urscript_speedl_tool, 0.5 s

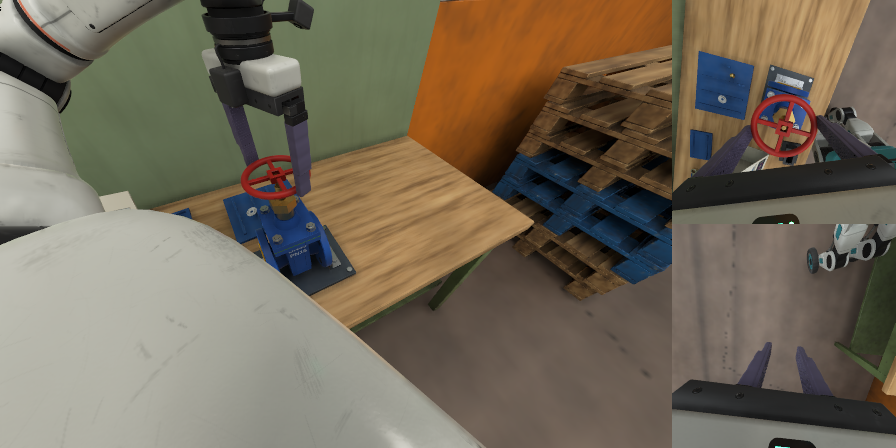R 650 198 -219, 0 100 0, -44 0 90, 45. L -104 232 322, 0 100 0, 79 0 -61, 119. Base. Head 40 49. Camera 1325, 0 75 66, 100 0 0

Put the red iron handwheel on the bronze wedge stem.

speedl(in_tool([0.000, 0.000, 0.000, 0.00, 0.00, 0.00]), a=5) # right
rq_move(164) # right
speedl(in_tool([0.001, -0.001, 0.030, 0.00, 0.00, 0.00]), a=5) # left
rq_move(33) # left
set_base([0.000, 0.000, 0.000])
set_head([0.00, 0.00])
